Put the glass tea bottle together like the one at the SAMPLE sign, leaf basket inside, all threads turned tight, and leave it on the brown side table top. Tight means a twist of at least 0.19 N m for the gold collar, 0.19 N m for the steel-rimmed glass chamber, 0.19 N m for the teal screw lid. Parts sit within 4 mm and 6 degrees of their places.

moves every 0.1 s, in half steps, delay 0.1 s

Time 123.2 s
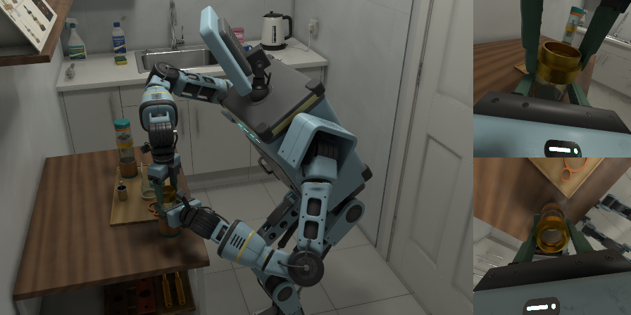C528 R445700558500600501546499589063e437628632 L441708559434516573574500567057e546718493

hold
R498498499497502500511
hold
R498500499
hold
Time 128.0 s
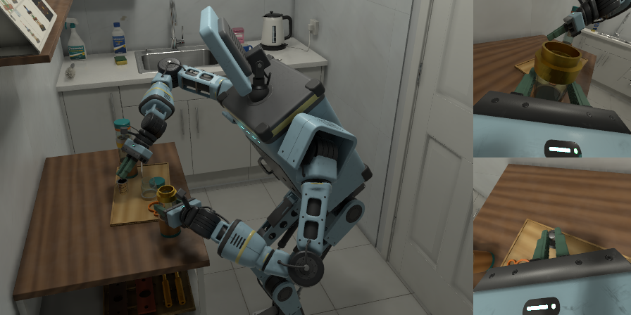C528 R399703600449568448429499570012e433641701 L441708559433516573574500568057e546718492

R573424437501480498500e495468471
R578428434501478498500e496458456
R581434431500478500500e496452452
R582438429500478500500e493466447
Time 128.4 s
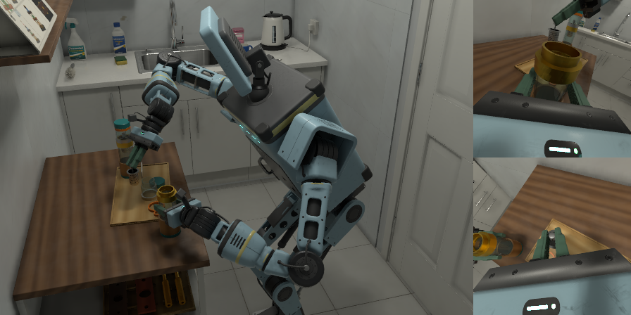C528 R414687586458569441419500558012e432632693 L441708559433516573574500568057e546718492

R583442430498478499500e491480443
R585448429498478499500e494472438
R587452425497478500500e501464430
R587458425497480500500e497478425
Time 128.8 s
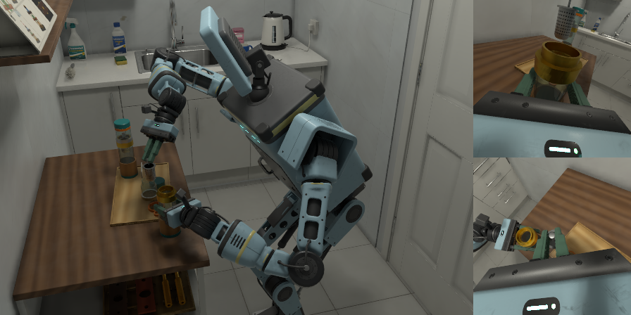C528 R433674571468569435410500544012e431625679 L441708559433516573574500568057e546718493

R577476435497482500500e492502428
R561494446497486500500
R539510465497490500500
R521518483497492500500
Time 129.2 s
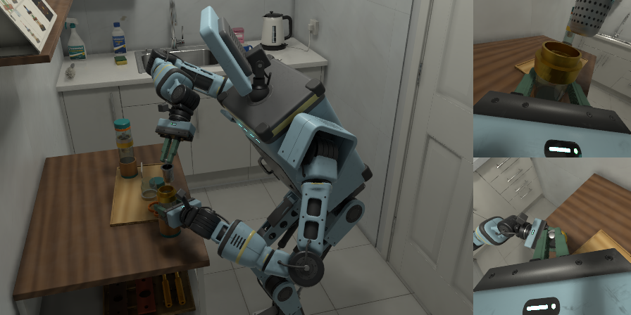C528 R448670558476568431406500533012e430626665 L441708559433516573574499568057e546718493

R506514495
R500506500
hold
hold
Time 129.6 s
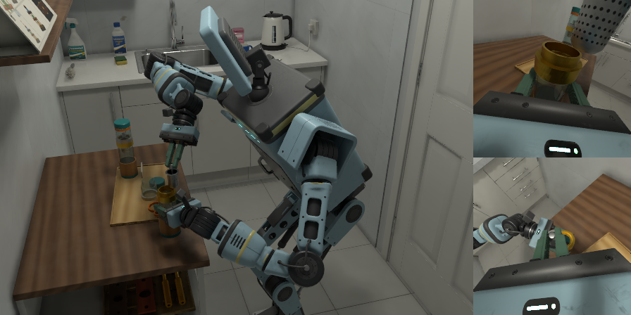C528 R450673557477567429405500531012e429627665 L441708559433516573574500568057e546718493

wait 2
R484506498499500502500
R471510495497500500500
R469514494496500495500
R475514496500500490500
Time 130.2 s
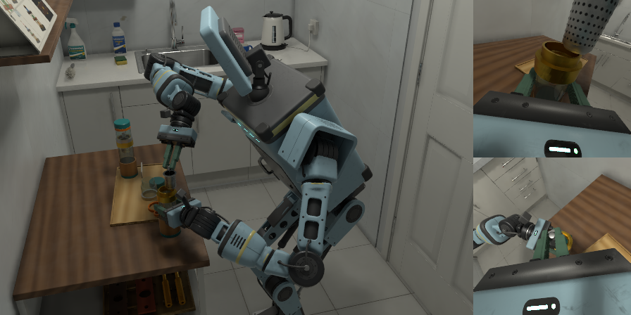C528 R446674556478566429405501531012e428630666 L441708559433516573574500568057e546718492

R484518498501500488500
R491520498502500491500e498508503
R496518499501500496500
R498510499
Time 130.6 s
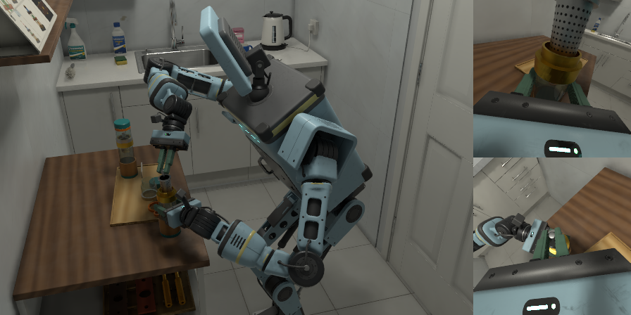C528 R443678556482568429405507531012e427633667 L441708559433516573574499568057e546718492

R497506500
R496504499
R493502500
hold
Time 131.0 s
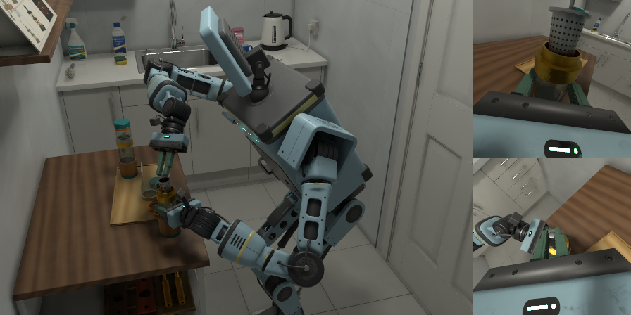C528 R442679556483568429405508531012e427634667 L441708559433516573574500568057e546718492

R500502500501500506500
R504504501499500512500
R507508500497500513500
R507512500498500509500
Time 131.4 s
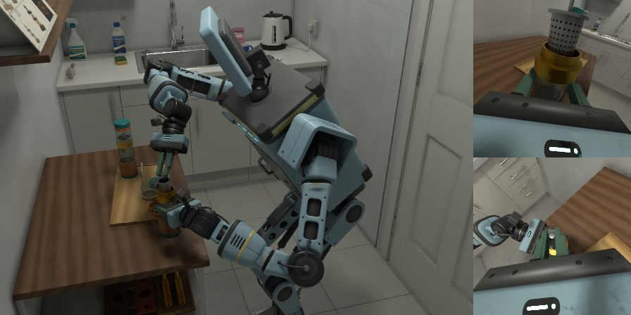C528 R443680556479567428405503530012e427634667 L441708559433516573574499568057e546718492

R506518499499500504500
R503524500
R500526500e498512493
R500520500
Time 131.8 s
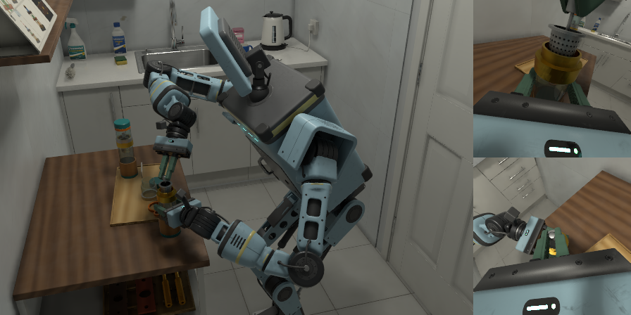C528 R444684556477566428405500530012e426636665 L441708559433516573574500568057e546718492

R500510500
R500504500
hold
hold
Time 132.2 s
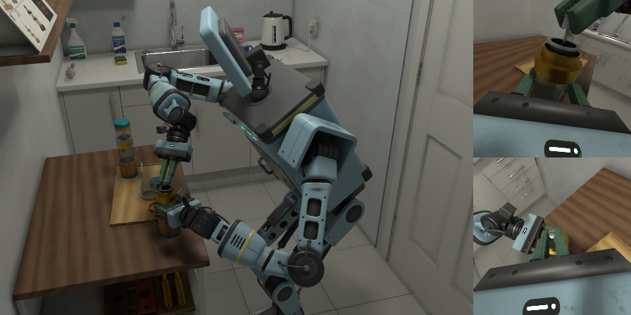C528 R444686556477566428405501530012e426637665 L441708559433516573574500568057e546718492

hold
R500504497506500492500
R500506497511500486500
R500506497508500489500
R500506500
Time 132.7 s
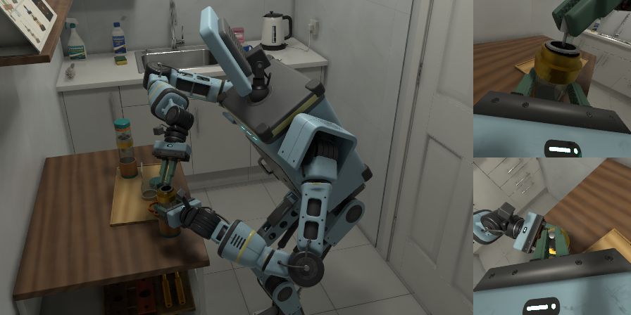C528 R444687555482571432405505531012e426636664 L441708559433516573574500568057e546718492

R498504499
R496502499
R497504500499500504500
R502504501500500510500
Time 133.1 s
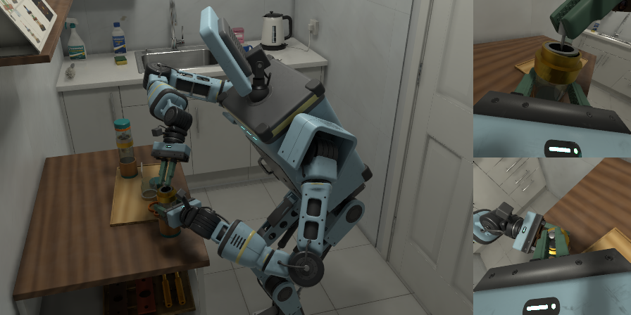C528 R443688555481570432405505531012e426637664 L441708559433516573574499568057e546718492

R503508500500500510500
R503510500500500507500e500500493
R503512500e499504494
R500508500e500502497
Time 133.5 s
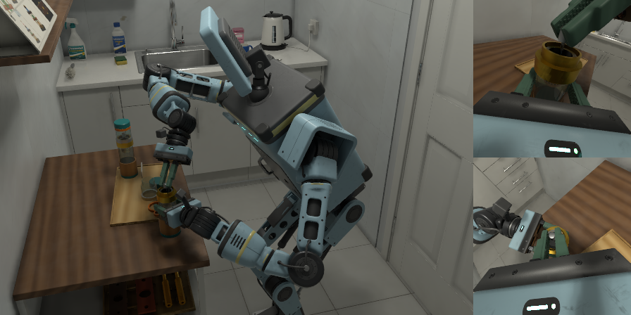C528 R444690556477569431405499531012e426637663 L441708559433516573574500568057e546718492

R500506500e499500502
hold
R500502500
hold
R500502500500500500513
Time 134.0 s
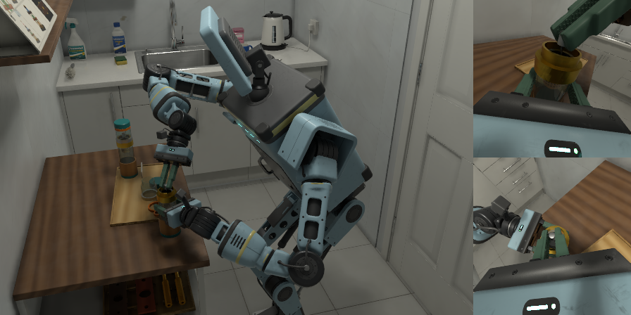C528 R444690556477569431405499531012e426637663 L441708559433516573574499568057e546718493

hold
hold
hold
R500498500502498501500
R502488507506492505500
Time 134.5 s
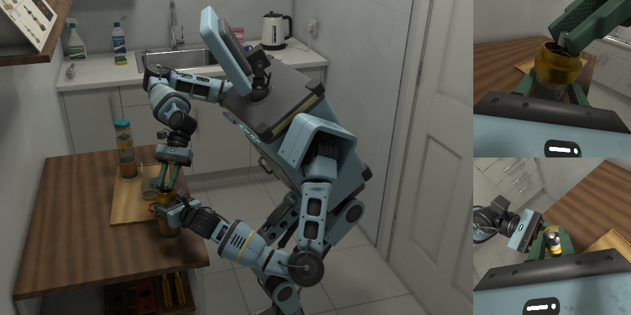C528 R444690556477569431405499530025e426637663 L441708559433516573574500568057e546718492

R503482515514486511500
R494488531522478517500
R483504545527470521500
R471518561533458523500
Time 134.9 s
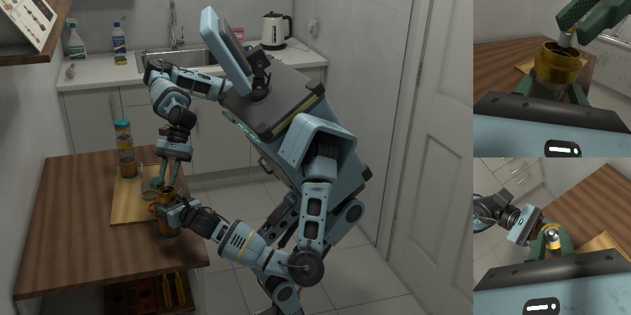C528 R443688561479575437402487517025e428630667 L441708559433516573574500568057e546718493

R464528571539450525512e512478544
R461530574541446526500
R461532574540442523525
R460536575541438522500
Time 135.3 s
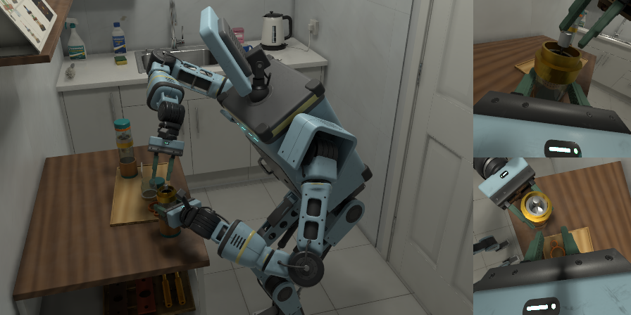C528 R436694576485587453408471475044e430628676 L441708559433516573574500568057e546718492

R458540578541434519516
R458540578540432513500
R457540580540430510508e497516523
R459540580538428506500e498514516
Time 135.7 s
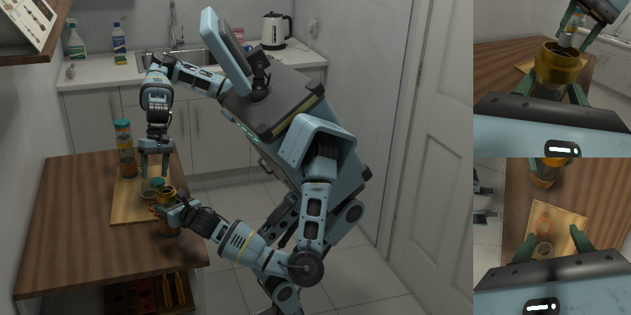C528 R427702593493597476436477427073e429632682 L441708559433516573574500568057e546718492

R462542577536428502500e496518512
R468540561530440497500e495518504
R477530543521456496500
R487518523511474498500
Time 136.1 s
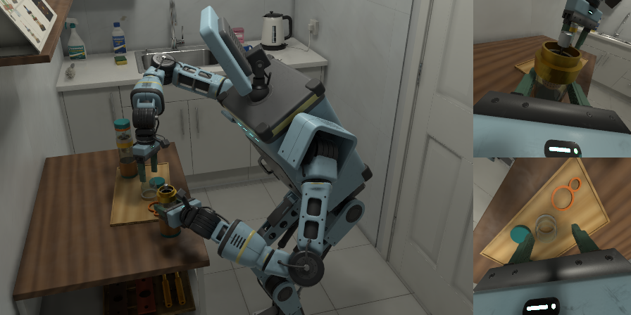C528 R420710608499600497477496403074e428636684 L441708559433516573574499568057e546718492

hold
hold
hold
hold
R498510499
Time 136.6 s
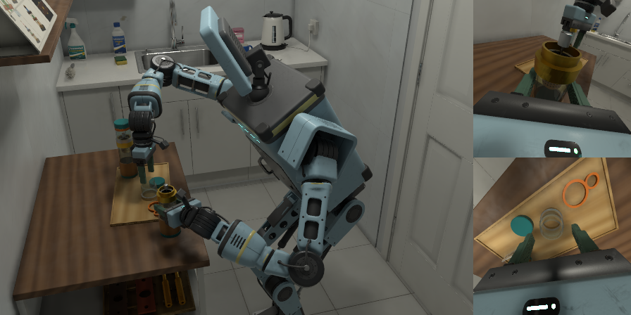C528 R419712610500600500485500401074e428636684 L441708559433516573574500568057e546718492

R498522499501498498500
R500540500
R500554500
R499556502
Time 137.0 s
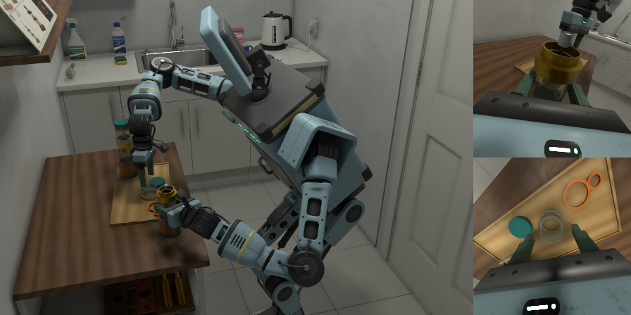C528 R419718610500600500486500401074e427640682 L441708559433516573574499568057e546718492

R498546499
R500532500
R500522500
R500512500e499500494
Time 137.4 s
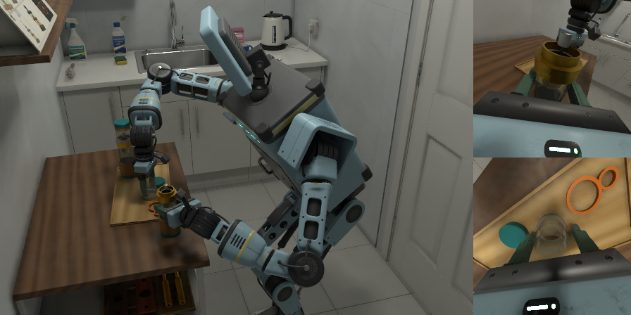C528 R419727610500600500486500401074e426644681 L441708559433516573574499568057e546718492

hold
hold
R500500500500500500472
hold
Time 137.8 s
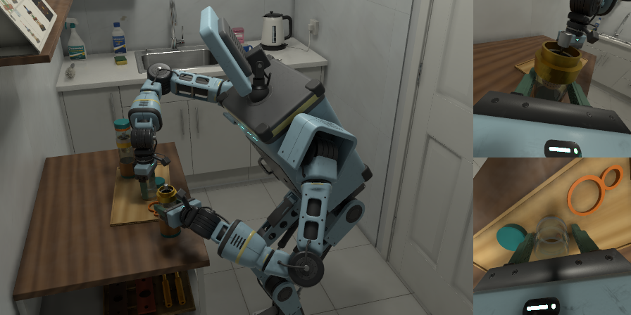C528 R419728610500600500486500401074e426644681 L441708559433516573574500568057e546718492

hold
hold
hold
hold
R500486500500494500500
